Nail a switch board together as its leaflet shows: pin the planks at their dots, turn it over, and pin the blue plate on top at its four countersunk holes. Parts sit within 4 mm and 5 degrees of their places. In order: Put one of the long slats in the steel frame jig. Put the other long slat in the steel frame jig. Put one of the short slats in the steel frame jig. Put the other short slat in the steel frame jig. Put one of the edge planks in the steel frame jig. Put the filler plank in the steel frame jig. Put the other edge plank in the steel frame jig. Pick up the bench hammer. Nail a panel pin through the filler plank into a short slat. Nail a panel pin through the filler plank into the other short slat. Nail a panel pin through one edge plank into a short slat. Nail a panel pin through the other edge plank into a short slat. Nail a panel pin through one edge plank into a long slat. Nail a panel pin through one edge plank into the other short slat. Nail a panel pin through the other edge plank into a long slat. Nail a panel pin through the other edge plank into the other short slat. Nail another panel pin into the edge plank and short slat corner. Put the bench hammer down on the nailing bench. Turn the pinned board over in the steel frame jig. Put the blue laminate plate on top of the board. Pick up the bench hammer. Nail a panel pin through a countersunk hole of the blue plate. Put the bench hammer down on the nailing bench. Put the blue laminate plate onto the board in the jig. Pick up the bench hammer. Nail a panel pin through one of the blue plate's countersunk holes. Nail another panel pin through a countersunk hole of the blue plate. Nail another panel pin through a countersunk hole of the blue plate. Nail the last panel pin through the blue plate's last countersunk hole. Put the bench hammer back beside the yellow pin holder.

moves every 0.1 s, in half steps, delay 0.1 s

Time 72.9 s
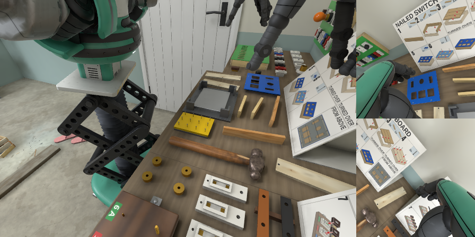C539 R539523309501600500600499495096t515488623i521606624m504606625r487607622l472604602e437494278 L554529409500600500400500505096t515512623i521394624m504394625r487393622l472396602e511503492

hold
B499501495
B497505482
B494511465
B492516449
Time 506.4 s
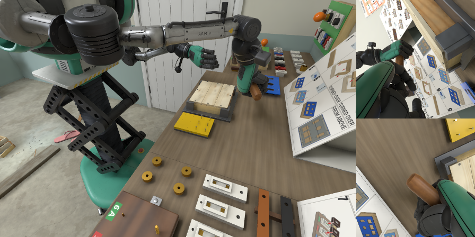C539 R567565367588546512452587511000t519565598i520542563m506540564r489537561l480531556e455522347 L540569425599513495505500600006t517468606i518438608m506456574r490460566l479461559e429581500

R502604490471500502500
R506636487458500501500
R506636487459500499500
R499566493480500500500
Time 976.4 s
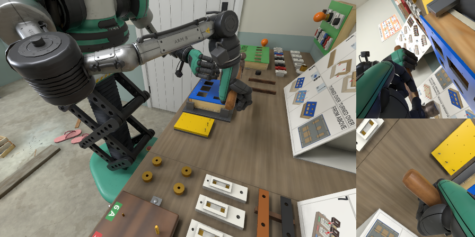C539 R547567344584549476453587516000t516565597i521541563m505539563r491535562l482529567e446530321 L533566389595516472528499596002t517466606i518440608m507457574r490459566l479461560e475575504

L455524393499482497500e441540370
L454524395499482497500e469518382
L454524395499484497500e489500390
R497498501 L460536402498484499500e483496399
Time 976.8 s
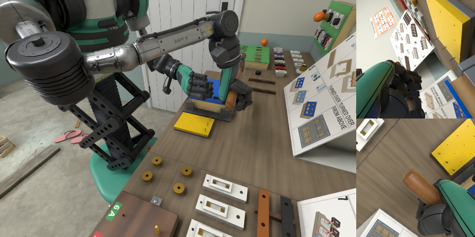C539 R547567344584549476453587516000t516565597i521541563m505539563r491535562l482529567e446530321 L524570367598514484516500599002t517466606i518440608m507457574r490459566l479461560e465584478

L463548410498486499500e487488409
L473568438500490500500e511486444
R497496503505500498500 L487578470e527488479
L500574496e515496500
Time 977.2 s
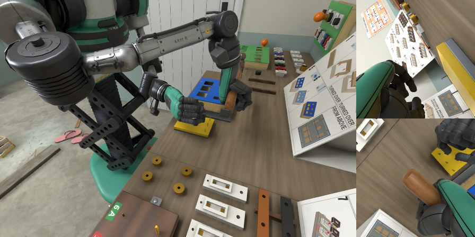C539 R547567343584549476453587516000t516565597i521541563m505539563r491535562l482529567e445530321 L517579350599512493507500600002t517466606i518440608m507457574r490459566l479461560e464582460

L503556503e503500503
L501532503
L499514502500500500500
hold
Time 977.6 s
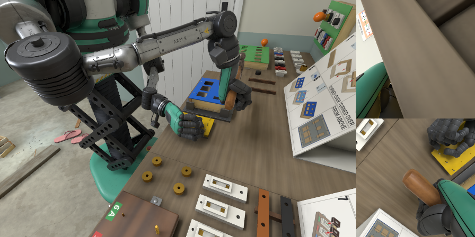C539 R547567344584549476454587516000t516565597i521541563m505539563r491535562l482529567e445530321 L517591349599513494506500600002t517466606i518440608m507457574r490459566l479461560e466581460

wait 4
R497496501
hold
hold
L503500499
L508502497
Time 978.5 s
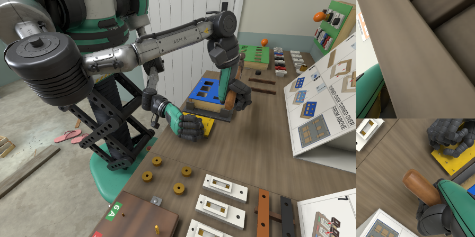C539 R547567344584549476454587516000t516565597i521541563m505539563r491535562l482529567e445530320 L517591349599513494506500600002t517466606i518440608m507457574r490459566l479461560e466581460

L511502496
L509500500
hold
hold
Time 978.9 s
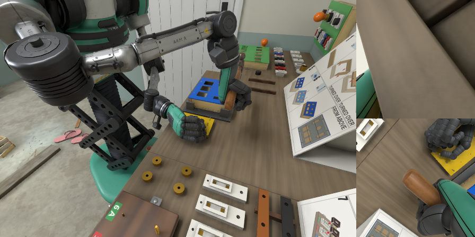C539 R547567344584549476454587516000t516565597i521541563m505539563r491535562l482529567e445530320 L519592349599513494506500600002t517466606i518440608m507457574r490459566l479461560e467581460

L500498500
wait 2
Lt500496500i500505500
hold
Li500505500
Lt500498500i500505500
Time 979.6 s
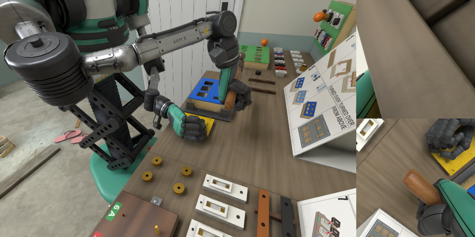C539 R547567344584549476454587516000t516565597i521541563m505539563r491535562l482529567e445530320 L519592349599513494506500600000t517463606i519444608m507457574r490459566l479461560e467581460

Lt500498500
Li500503500
Lt500500499i500501499
Lm500500498r500500499l500500499
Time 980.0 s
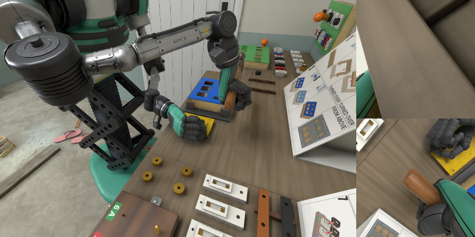C539 R547567344584549476454587516000t516565597i521541563m505539563r491535562l482529567e445530320 L519592349599513494506500600000t517462607i519448608m507457574r490459566l479461560e467581460

Lt500499499i500502499r500500498l500500498
Lm500500497r500500497
Ll500499498
R498496504
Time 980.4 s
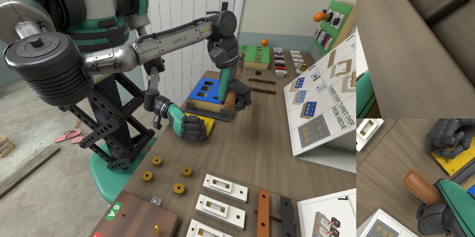C539 R547567344584549476454587516000t516565597i521541563m505539563r491535562l482529567e445530320 L519592349599513494506500600000t517462606i519449608m507457572r490459564l479461558e467581460

R497494507509498500500 L498496499
R494492513510496498500 L497492501
R492490518512496497500 L497482501
R491488525512496497500 L497472501
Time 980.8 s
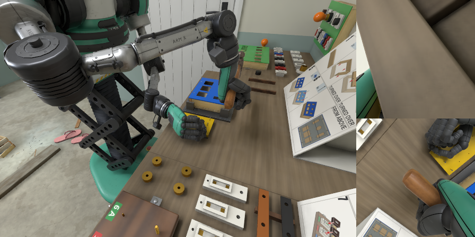C539 R547566345585549478454587517000t516565597i521541563m505539563r491535562l482529567e445530320 L519591348599513494506500600000t517462606i519449608m507457571r490459563l479460557e467581460

R492486529515496496500 L497446501
R491484535515494496500 L498426510
R488484536517494496500 L493426541499510502500
R488484536517494496500 L488446578499522502500e531506599
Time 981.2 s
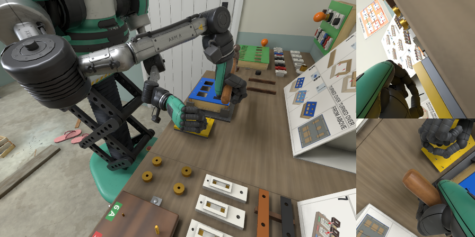C539 R545564351587547483456588520000t516565597i521541563m505539563r491535562l482529567e444531320 L518582349599513494506500600000t517461606i519449608m507457571r490459563l479460557e467581460

R490486533515494496500 L484470607500530500500e541498640
R493486532515494496500 L484488617500532500500
R492488527515494496500 L484498622500534500500
R492488523512496497500 L485498620500534500500
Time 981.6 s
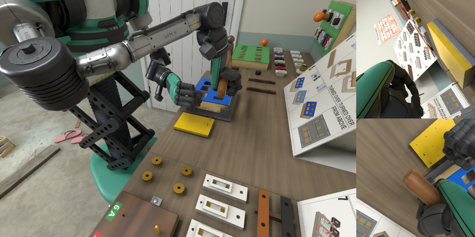C539 R544562358589545490458587524000t516565597i521541563m505539563r491535562l482529567e443532319 L515575367596514476524500597000t517461606i519449608m507457571r490459563l479460557e474580485

R492490518512496499500 L484502611500532500500
R495490517512496499500 L487506595500526500500
R494492513 L491516561502518501500
R495494511509498500500 L494524528
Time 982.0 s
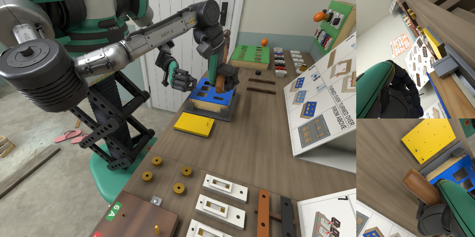C539 R543560362590544495459587527000t516565597i521541563m505539563r491535562l482529567e442532319 L512575388588514455545500589000t517461606i519449608m507457571r490459563l479460557e477567515

L499522508
hold
hold
Li500501499
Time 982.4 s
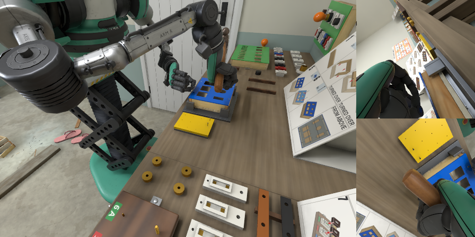C539 R542560363590543496459587528000t516565597i521541563m505539563r491535562l482529567e442533319 L512578392587515452548500588000t517461606i519449608m507457571r490459563l479460557e475565520

hold
L498500499492500503500m500500499
L501502498481502509500t500498500i500502499r500500499
L501506498481502509500l500500499
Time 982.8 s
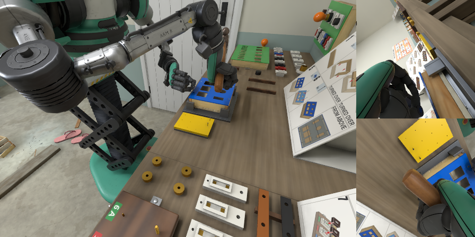C539 R543560363590543496459587528000t516565597i521541563m505539563r491535562l482529567e442532319 L512578392587514452548502588000t517461606i519449607m507457571r490459563l479460557e474566520

L500506500489500506500
L500504500
L499506502
L499506502
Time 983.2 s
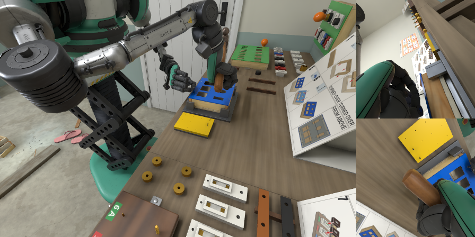C539 R542560363590543496459587528000t516565597i521541563m505539563r491535562l482529567e442533319 L512579392586514450548512587000t517461606i519449608m507457570r490459562l479460556e467570519

L499506502
L500506500
L498508499
L498510499
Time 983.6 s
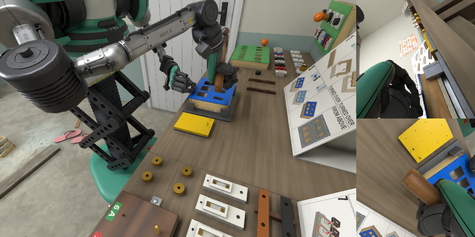C539 R542560363590543496459587528000t516565597i521541563m505539563r491535562l482529567e442532319 L512581392586514450548512587000t517461606i519449608m507457570r490459562l478460556e466570519

L500510500
L500508500
hold
hold
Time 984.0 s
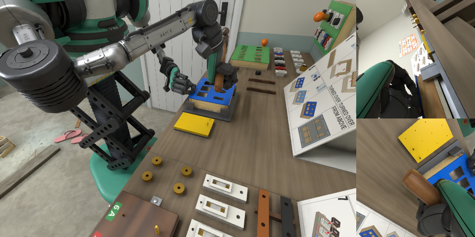C539 R542560363590543496459587528000t516565597i521541563m505539563r491535562l482529567e442532319 L512582392586514450548512587000t516461606i519449608m507457570r490459562l478460556e464571519

R466492483497504503500 L500506500
R427486466489506506500
R399482451481508509500
R392482446480508511500
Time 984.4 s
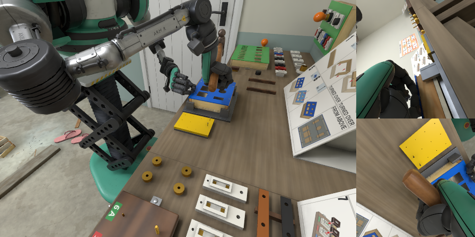C539 R536559360589544492459588524000t516565597i521541563m505539563r491535562l482529567e438531316 L512582392586514450548512587000t516460606i519449608m507457570r490459562l478460556e464571518

R403484451482508512500
R421488461487506510500
R455492478495504507500
R481512488
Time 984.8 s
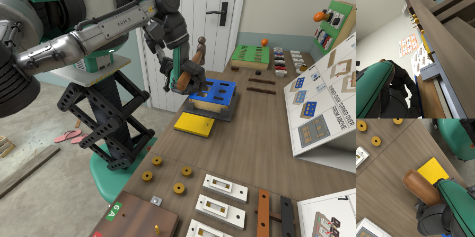C539 R516556351586547481454588512000t516565597i521541563m505539563r491535562l482529567e426528309 L512582392586514450548512587000t516460606i519449608m507457570r490459562l478460556e464571518

R491598481e467524496
R484662471e451544498
R491550490i499501501m501501501r499503497e483510499
R507386518m501502501e531464503
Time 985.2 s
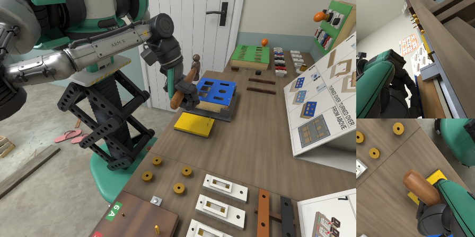C539 R513573346585548479453587511000t516565597i521541563m505539563r491535561l482529567e420532308 L512582392586514450548512587000t516460606i519449608m507457570r490459562l478460556e464571518

R513360525m502502501e540456504
R512444518506500501500i499501502m503502501e525484507
R547504523516498498500t505515474r499503496e535508515
R589512541527496494500r500502495
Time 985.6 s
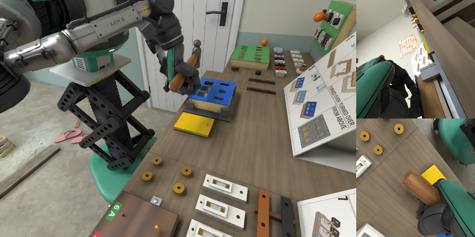C539 R514557349585548479453588511000t516566596i520542562m505540563r490535562l482529567e424527308 L512582392586514450548512587000t516460606i519449608m507457570r490459562l478460556e464571518

R610510553532494492500
R606508553530494491500
R584504543527496492500
R559502530522496494500
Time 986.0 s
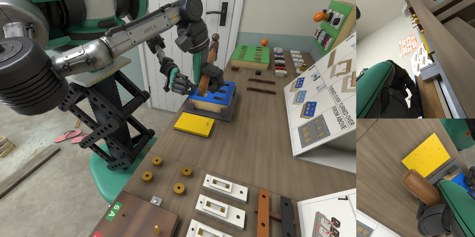C539 R534560359588547489456587523000t516566596i520542562m505541563r491536561l482529567e438531315 L512582392586514450548512587000t516460606i519449608m507457570r490459562l478460556e464571518

R530500515515496496500
hold
hold
hold
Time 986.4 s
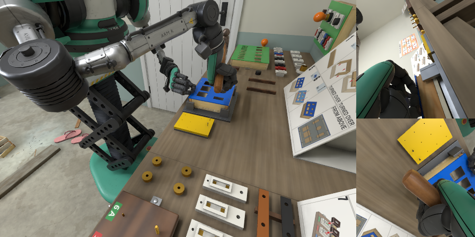C539 R542561363589545494459586529000t517566596i520542562m505541563r491536561l482529567e442532319 L512582392586514450548512587000t516460606i519449608m507457570r490459562l478460556e464571518

hold
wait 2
R502498501
hold
hold
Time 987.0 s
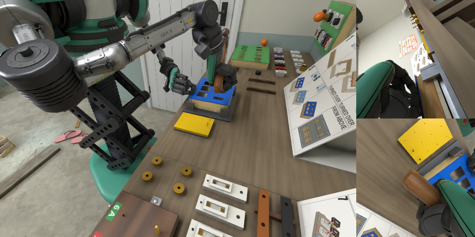C539 R542561363589544494459586529000t517566596i520542562m505541563r491536561l482529567e442532319 L512582392586514450548512587000t516460606i519449608m507457570r490459562l478460556e464571518

hold
R464492482498504504500
R427486466489506506500
R399480451482506507500
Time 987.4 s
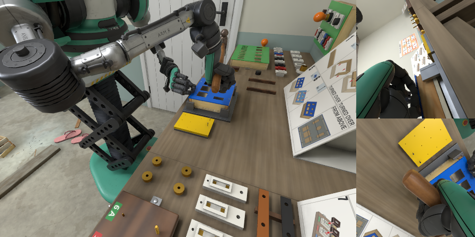C539 R538560361589545491458587527000t517566596i520542562m505541563r491536561l482529567e441532318 L512582392586514450548512587000t516460606i519449608m507457570r490459562l478460556e464571518

R393480449481506509500
R403482453483508508500
R422486464488508508500
R455492478
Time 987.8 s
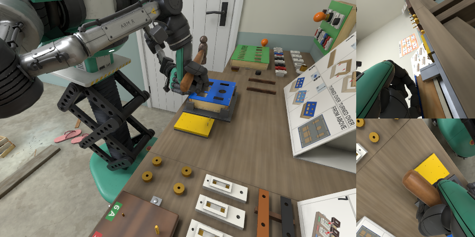C539 R518556351586546480456589514000t517566596i520542562m505541563r491536561l482529567e428528310 L512582392586514450548512587000t516460606i519449608m507457570r490459562l478460556e464571518

R482514490501502503500
R490600483
R483660473e452542499
R491550490505500502500i501500501m500499501r499503497e483510499
